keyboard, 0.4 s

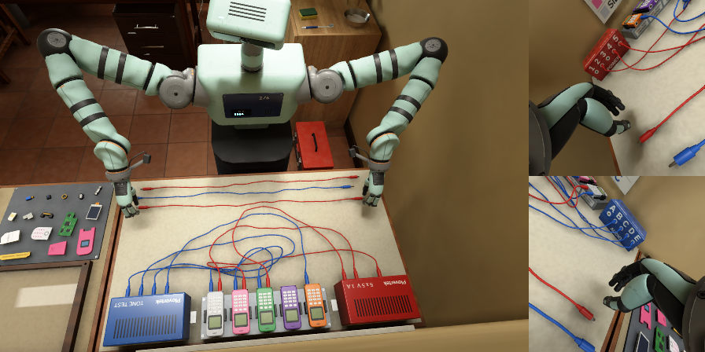R -372 823 366, 1 100 0, 8 -1 -100, 18, tips 12 24 104, 20 55 105, 5 54 105. L 365 823 415, 0 100 0, -8 0 100, 18, tips 13 -24 104, 20 -55 105, 5 -55 105. Base. Camera 892, 3 86 51, 100 -4 0

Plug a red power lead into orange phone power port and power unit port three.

R> f1 s2 x1 L> f1 s2 x1 B -10 0 0.0
